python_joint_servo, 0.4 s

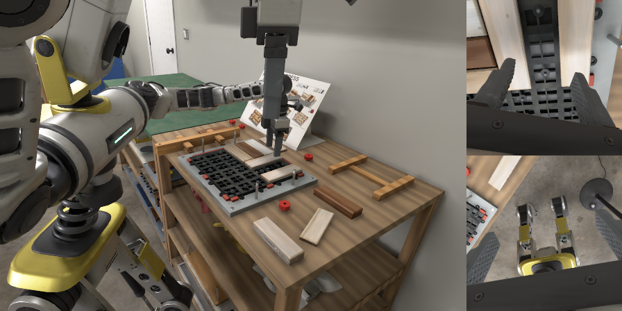R joints 152 15 -121 74 -32 101 -133, 394 -86 1258, 0 0 -100, 0 -100 0, 110. L joints 62 63 -48 99 80 -108 49, 435 359 962, -1 1 -100, 32 -95 -1, 64. Torso joints 391. Base. Camera 378 -479 1364, -8 88 -46, 99 10 2
right.servo_j([2.651, 0.269, -2.115, 1.299, -0.564, 1.757, -2.313])
right.gripper.move(0.110)
left.servo_j([1.083, 1.093, -0.844, 1.733, 1.392, -1.892, 0.861])
left.gripper.move(0.064)
torso.move(0.391)
base.move(0.000, 0.000, 0.000)

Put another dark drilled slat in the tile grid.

right.servo_j([2.651, 0.270, -2.115, 1.304, -0.564, 1.754, -2.312])
left.servo_j([1.340, 0.816, -1.107, 1.397, 1.354, -1.837, 0.284])
torso.move(0.392)
